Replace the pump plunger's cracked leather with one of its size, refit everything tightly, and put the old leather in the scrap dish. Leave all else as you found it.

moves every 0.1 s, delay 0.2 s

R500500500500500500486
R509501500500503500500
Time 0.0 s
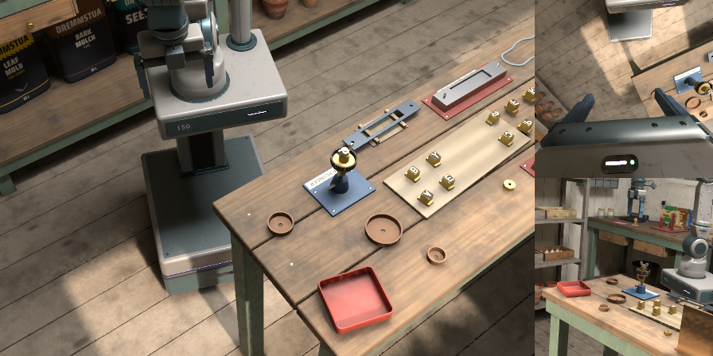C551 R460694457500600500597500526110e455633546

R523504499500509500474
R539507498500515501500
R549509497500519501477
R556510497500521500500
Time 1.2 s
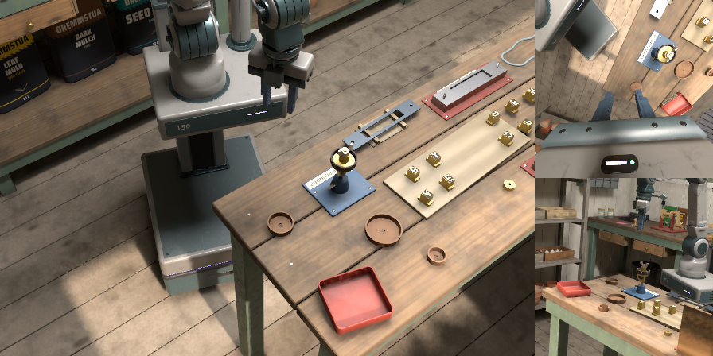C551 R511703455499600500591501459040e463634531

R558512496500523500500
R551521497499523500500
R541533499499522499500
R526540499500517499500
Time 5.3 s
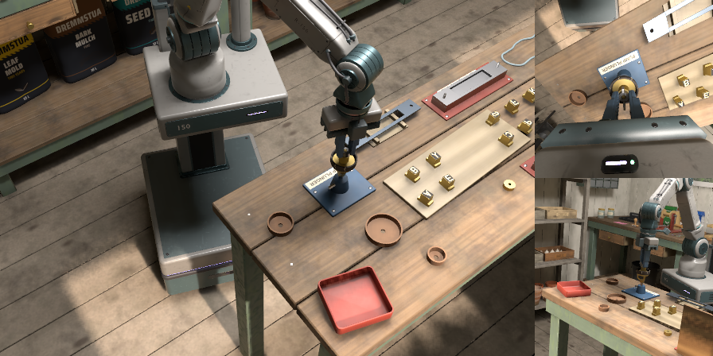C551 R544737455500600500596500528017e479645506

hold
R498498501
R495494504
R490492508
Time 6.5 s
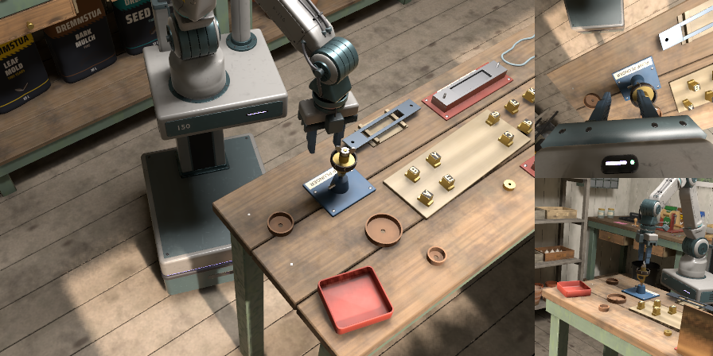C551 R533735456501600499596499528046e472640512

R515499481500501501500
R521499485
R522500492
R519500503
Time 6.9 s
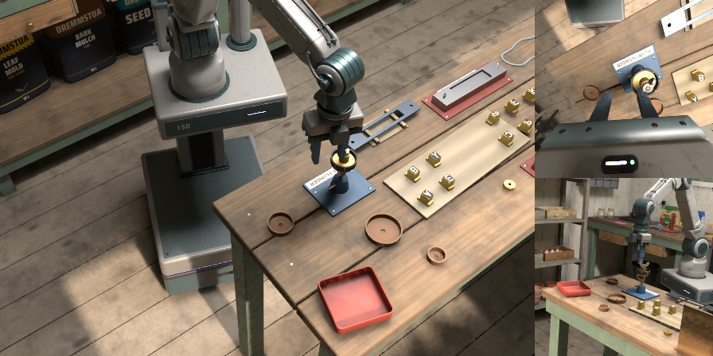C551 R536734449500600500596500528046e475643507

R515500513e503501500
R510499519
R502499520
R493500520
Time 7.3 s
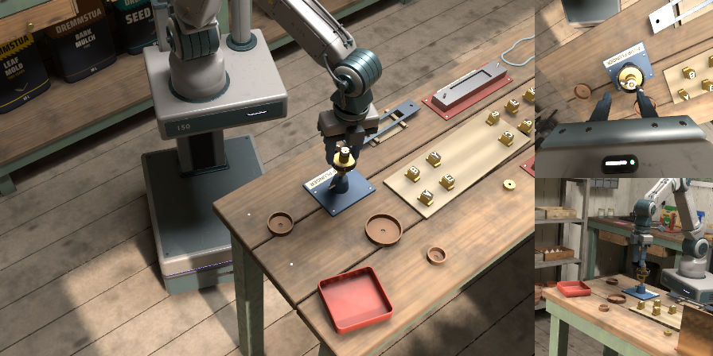C551 R543735450499600500596501527046e478646504

R484500519
R479500514
R478499507
R480500498
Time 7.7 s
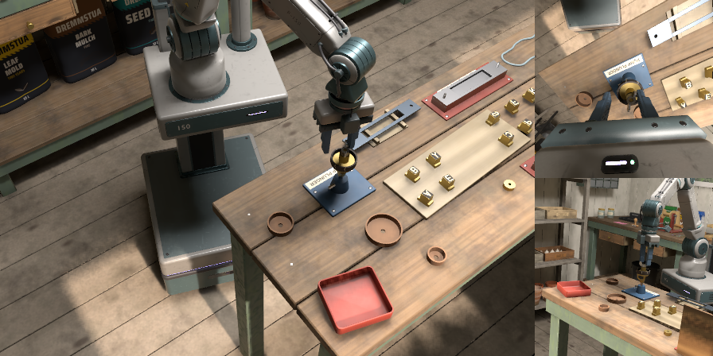C551 R539734458500600499596500527047e476643509

R483500488
R489500481
R498500478
R507500481
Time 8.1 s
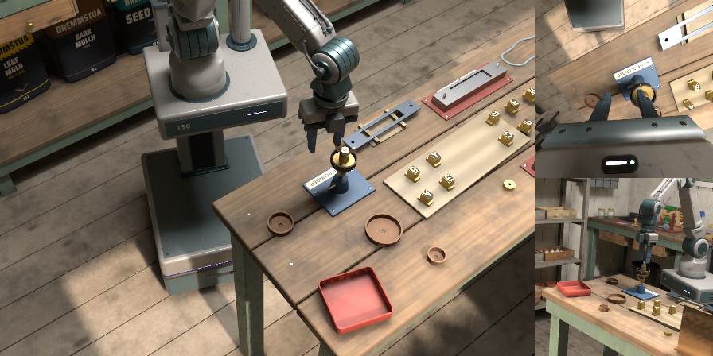C551 R532734456500600500596500528046e472641512

R515499482
R521500486
R523500492
R520500502
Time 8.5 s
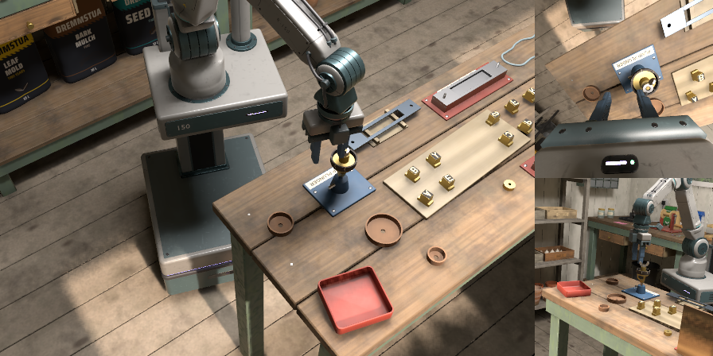C551 R536734449500600500596500528046e474644506

R516499513
R509499519
R502499521
R493500520
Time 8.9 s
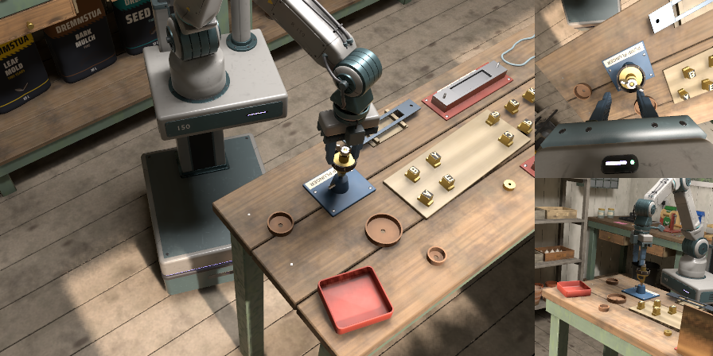C551 R542734449499600500596501527045e478646504

R484500519
R479500514
R477499507
R481500497
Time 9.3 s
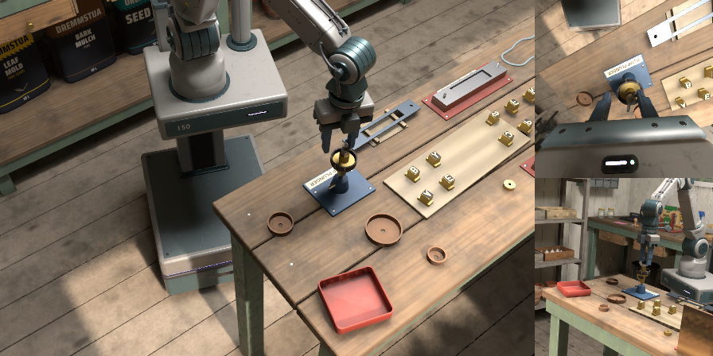C551 R539734458500600499596500527046e476643509

R483500487
R490500481
R497500479
R507499481500500500500
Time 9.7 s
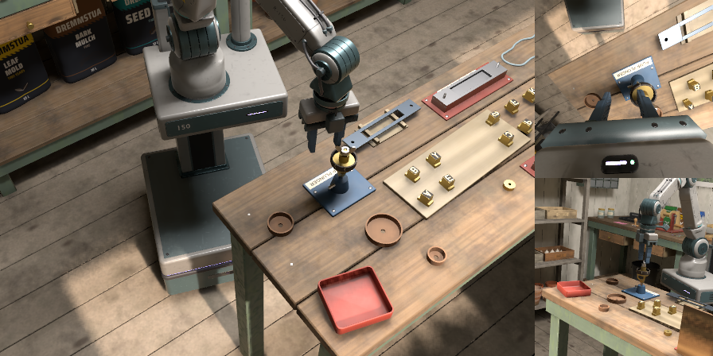C551 R532734456500600500596500528046e472641512

R515499482
R521500486
R523500492
R520500502
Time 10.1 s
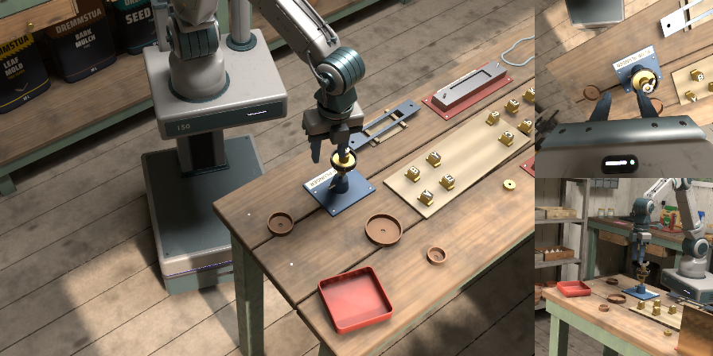C551 R536734449500600500596500528046e474643507

R515500512
R509500519
R502499521
R493499520
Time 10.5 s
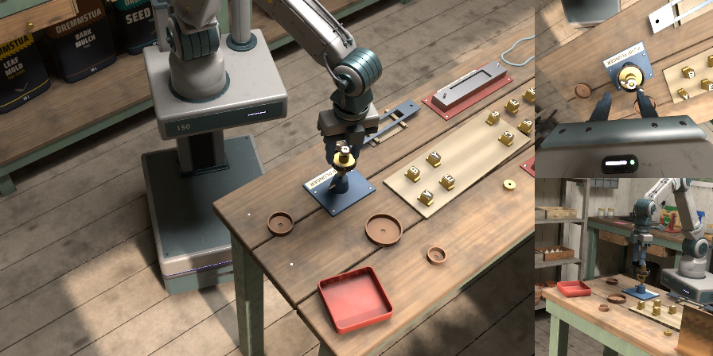C551 R542734450500600500596500527046e478646504

R484500519
R479500514
R478500508
R480500497
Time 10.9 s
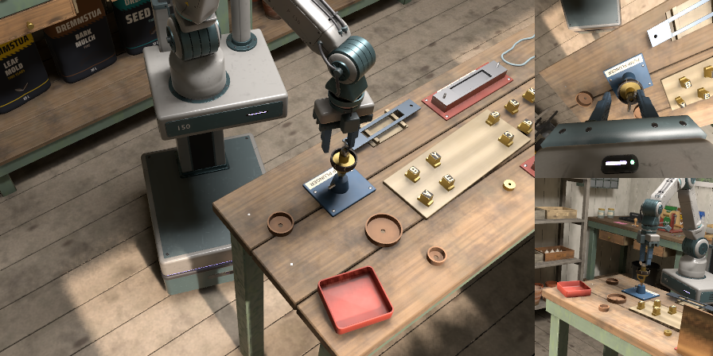C551 R540734457500600500596500527046e476642510

R483499488
R490499481
R498500479
R507500480
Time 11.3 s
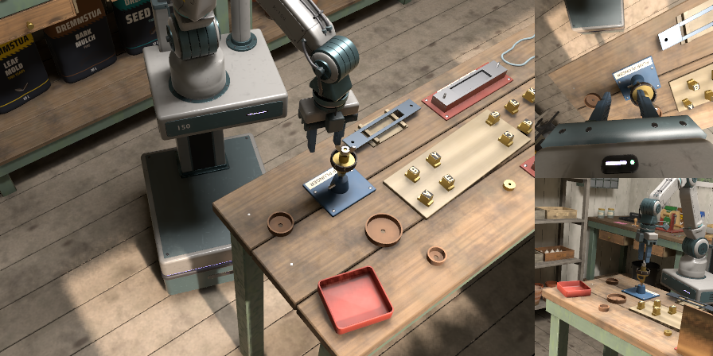C551 R532734456500600500596500528046e472640513

R515500481
R521500486
R523500493
R519499503
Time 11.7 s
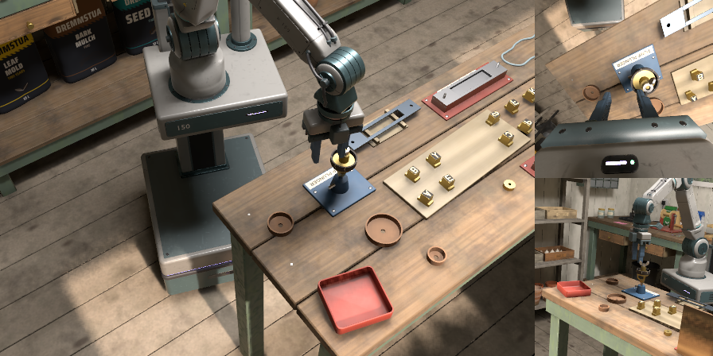C551 R534734449500600500596500528046e475643507

R515499512
R509500519
R503500521
R494500520
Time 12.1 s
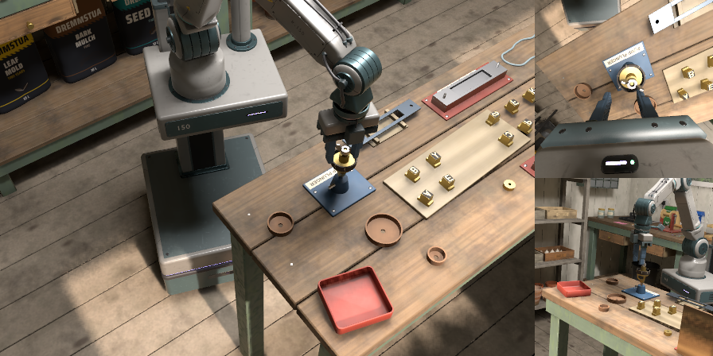C551 R542734450500600500596500527045e478646504

R484500518
R489499509
R508499496e502504491
R520500489
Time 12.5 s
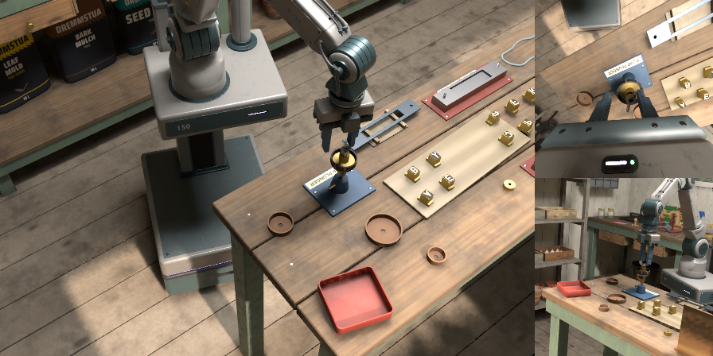C551 R539734458500600500596500528046e476642510

hold
R503500498
hold
hold
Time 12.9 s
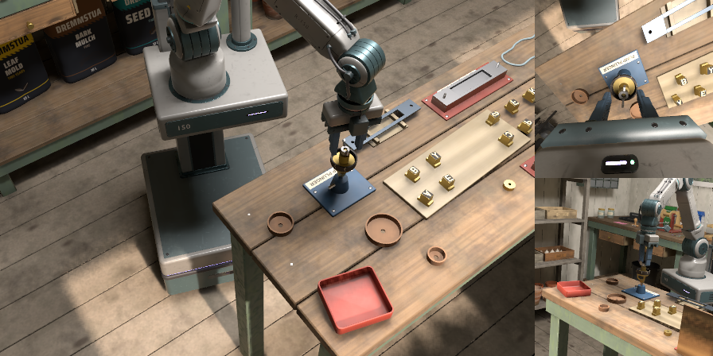C551 R544734455500600500596500528046e478644506

R500504499500510500500
R500507500500518500460
R500507500500516500460
R500503500500507500460
